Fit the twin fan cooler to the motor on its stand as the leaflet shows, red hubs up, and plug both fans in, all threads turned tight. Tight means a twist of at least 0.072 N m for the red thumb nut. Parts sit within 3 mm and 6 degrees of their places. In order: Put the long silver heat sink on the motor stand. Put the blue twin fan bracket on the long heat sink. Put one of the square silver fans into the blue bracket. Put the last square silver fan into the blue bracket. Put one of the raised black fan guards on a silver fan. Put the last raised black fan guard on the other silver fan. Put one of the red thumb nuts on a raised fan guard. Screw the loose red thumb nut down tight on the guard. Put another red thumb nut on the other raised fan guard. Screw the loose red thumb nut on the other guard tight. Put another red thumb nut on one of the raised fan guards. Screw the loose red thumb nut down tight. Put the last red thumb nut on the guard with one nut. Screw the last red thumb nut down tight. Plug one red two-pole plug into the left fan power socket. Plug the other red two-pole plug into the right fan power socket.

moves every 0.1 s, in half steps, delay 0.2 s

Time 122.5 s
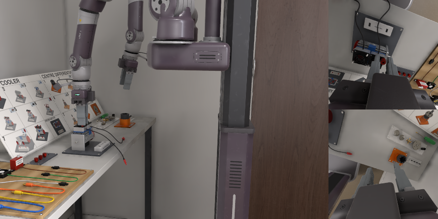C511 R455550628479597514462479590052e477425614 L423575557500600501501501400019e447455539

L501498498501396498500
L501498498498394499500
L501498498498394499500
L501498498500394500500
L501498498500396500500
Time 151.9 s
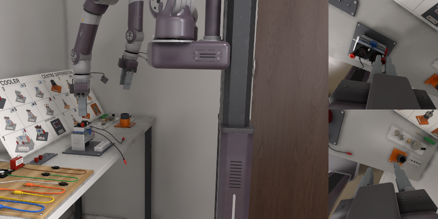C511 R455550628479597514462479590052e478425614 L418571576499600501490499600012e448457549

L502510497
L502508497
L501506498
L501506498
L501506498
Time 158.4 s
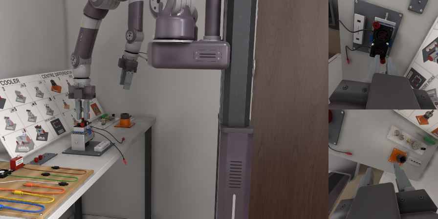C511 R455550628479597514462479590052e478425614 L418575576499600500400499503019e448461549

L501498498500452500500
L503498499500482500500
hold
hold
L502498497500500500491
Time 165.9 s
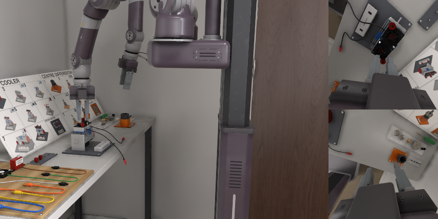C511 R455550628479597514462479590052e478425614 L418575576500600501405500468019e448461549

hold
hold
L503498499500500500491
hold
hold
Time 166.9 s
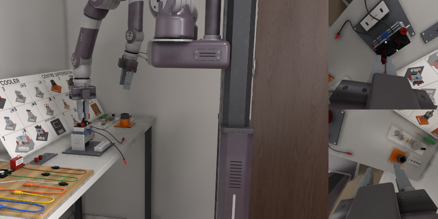C511 R455550628479597514462479590052e478425614 L419575576499600501414499450012e449461549

L503498499500602500500
L503498499500604500500
L503498499500606500500
L503498499500606500500
L503498499500606500500
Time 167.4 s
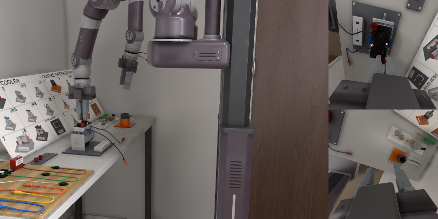C511 R455550628479597514462479590052e478425614 L418575576499600501404499527012e448461549

L503498499500606500500
L504498501502606501500
L506498499502608501500
L504498498500606500500
L504498498500606500500
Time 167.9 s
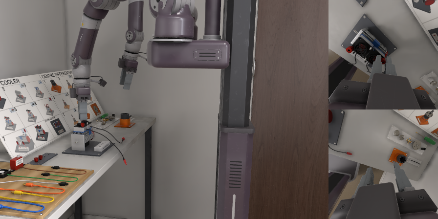C511 R455550628479597514462479590052e478425614 L418575576499600501469499595012e448461549

L504498498500604500500
L504498498498604499500
L504498498500606500500
L504498498499606502500
L504498498499604502500
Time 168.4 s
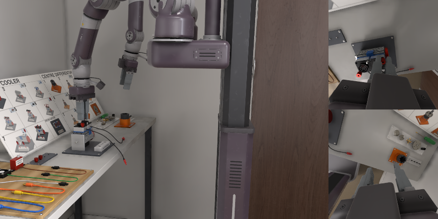C511 R455550628479597514462479590052e478425614 L418575577499600501562499578012e448461549

L504498498500602500500
L504498498500606500500
L502498497499604502500
L502498497499604502500
L502498497500606500500
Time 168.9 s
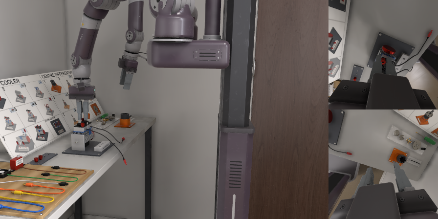C511 R455550628479597514462479590052e478425614 L418575577499600501600501492012e449461549

L502498497500606500500
L502498497499602502500
L502498497499604502500
L501498498500606500500
L501498498500604500500
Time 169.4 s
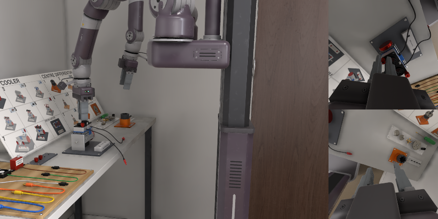C511 R455550628479597514462479590052e478425614 L419575577499600501550501413012e449461549

L501498498502598501500
L501498498502582501510
L501498498500550500507
hold
hold
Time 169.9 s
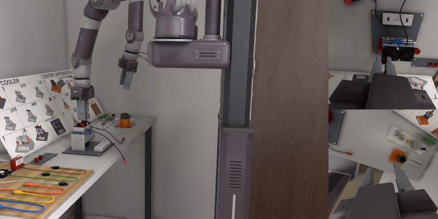C511 R455550628479597514462479590052e478425614 L419575576499600501462501408014e449461549

L501498498502494501500
L501498498502464501500
L501498498500428500500
L502498497500404500500
L501498498500396500500
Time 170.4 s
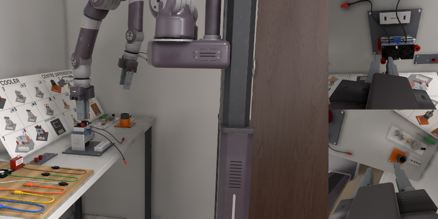C511 R455550628479597514462479590052e478425614 L418575577499600501465501406019e449461549

L503498499500392500500
L503498499500390500500
L501498498501388498500
L502498497501388498500
L502498497500390500500
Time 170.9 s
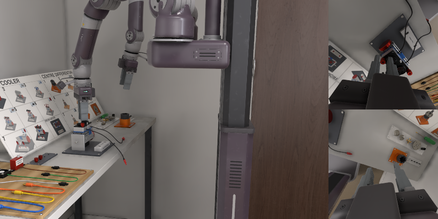C511 R455550628479597514462479590052e478425614 L419575577499600501556501417019e449461549

L501498498500390500500
L501498498500392500500
L501498498500390500500
L501498498501390498500
L501498498501390498500
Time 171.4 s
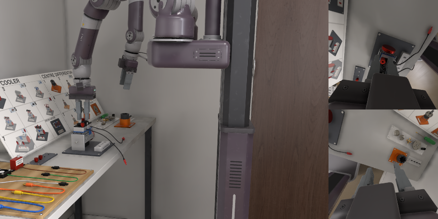C511 R455550628479597514462479590052e478425614 L419575576499600501600501506019e449461549

L501498498500390500500
L502498497500388500500
L502498497500390500500
L501498498500392500500
L503500499502390501500
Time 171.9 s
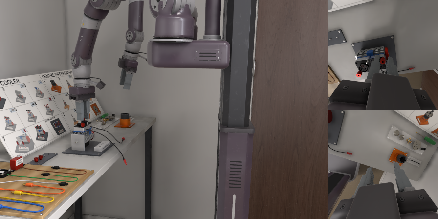C511 R455550628479597514462479590052e478425614 L419575576499600501545500589019e449461549

L503500499502390501500
L501498498501390498500
L502498497501390498500
L502498497500390500500
L501498498500392500500
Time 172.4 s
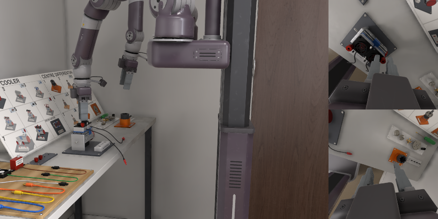C511 R455550628479597514462479590052e478425614 L419575577499600501448499585019e449461549

L501498498500390500500
L501498498500392500500
L501498498502398501500
L501498498502414501500
L502498497500448500500
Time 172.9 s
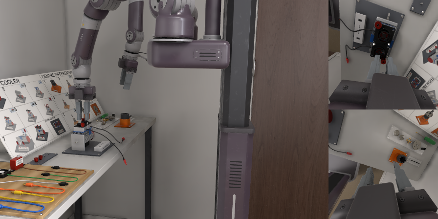C511 R455550628479597514462479590052e478425614 L419575576500600501400500499019e449461549

hold
L501498498500498500500
hold
L501498498500500500491
hold
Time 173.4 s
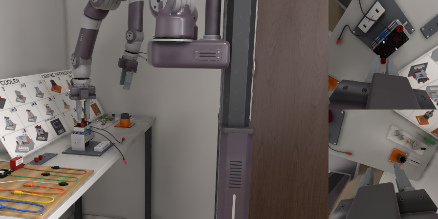C511 R455550628479597514462479590052e478425614 L418575576499600501409500459019e449461549

hold
L503498499500500500497
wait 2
L503498499502508501490
L503498499502538501500
L503498499500570500500
